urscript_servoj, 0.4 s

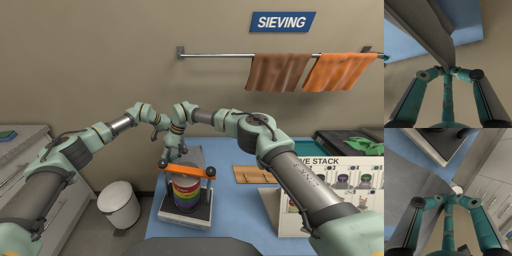R joints 90 -3 -102 53 -87 87 113, 544 114 928, -20 32 -92, 0 94 33, 0, tips 0 -10 144, 6 4 143, -6 5 143. L joints 78 25 -78 63 -116 58 112, 748 110 952, 52 -41 -75, 10 90 -43, 0, tips 0 10 145, 5 -4 145, -5 -3 144. Torso joints 372. Base. Head 0 36. Camera 116 2 1422, 81 0 -59, 0 -100 0
servoj([1.5733, -0.0436, -1.7719, 0.9251, -1.5153, 1.5129, 1.9651]) # right
rq_move(255) # right
set_thumb([0.000, -0.010, 0.144]) # right
set_index([0.006, 0.004, 0.143]) # right
set_middle([-0.006, 0.005, 0.143]) # right
servoj([1.3685, 0.4425, -1.3630, 1.0933, -2.0229, 1.0091, 1.9469]) # left
rq_move(255) # left
set_thumb([0.000, 0.010, 0.145]) # left
set_index([0.005, -0.004, 0.145]) # left
set_middle([-0.005, -0.003, 0.144]) # left
set_torso([0.372])
set_base([0.000, 0.000, 0.0000])
set_head([0.0011, 0.6270])

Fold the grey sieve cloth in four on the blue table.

servoj([1.5731, -0.0453, -1.7708, 0.9212, -1.5131, 1.5130, 1.9627]) # right
set_thumb([0.000, 0.000, 0.139]) # right
set_index([-0.006, -0.003, 0.135]) # right
set_middle([0.006, -0.003, 0.135]) # right
servoj([1.3692, 0.4438, -1.3623, 1.0934, -2.0265, 1.0096, 1.9477]) # left
set_thumb([0.000, -0.001, 0.140]) # left
set_index([-0.008, 0.004, 0.136]) # left
set_middle([0.007, 0.004, 0.137]) # left
set_base([0.000, 0.000, 0.0002])
set_head([0.0011, 0.6247])
